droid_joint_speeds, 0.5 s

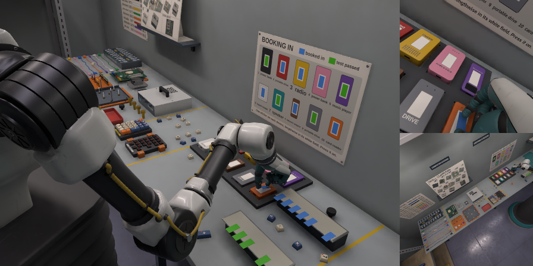R joints 19 14 89 4 -76 35, 536 -341 43, 0 18 -98, 84 -53 -9, 9, tips 15 30 124, 15 64 126, 6 43 74, -10 40 67, -21 39 59. Torso joints 376. Base. Camera -220 -528 634, 77 41 -49, 47 -88 1

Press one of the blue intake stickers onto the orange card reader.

[-0.01, 0.00, -0.03, 0.01, 0.02, 0.00, 0.91, 0.000, 0.000, 0.000, 0.000, 0.000, 0.000, 0.000, 0.000, 0.000, 0.000, 0.000, 0.000, 0.000, 0.000, 0.000, 0.000, 0.000, 0.000, 0.000]
